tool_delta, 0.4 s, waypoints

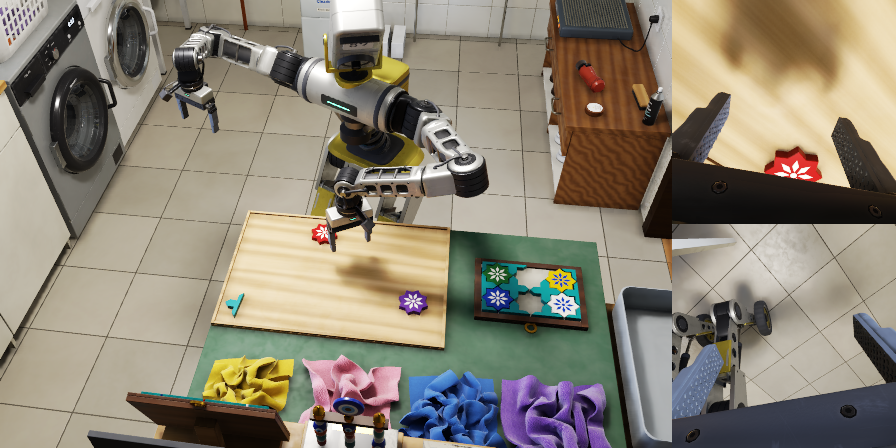R -436 1219 1594, 0 100 0, -81 0 58, 110. L -7 1334 1213, 1 100 -1, -94 1 -34, 86. Base. Camera 1413, -2 72 69, 100 3 0

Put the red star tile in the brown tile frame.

R500500500 L389539515500499535500 B500500500
